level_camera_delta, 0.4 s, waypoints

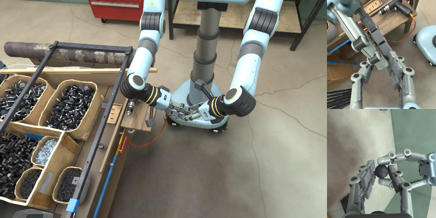R 48 662 398, 78 61 -11, 56 -77 -29, 27. L 53 666 392, -57 77 28, 67 23 71, 27. Camera 938, -5 84 54, 100 6 0

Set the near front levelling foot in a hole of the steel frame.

R500501500500500500491 L500500500500500500517
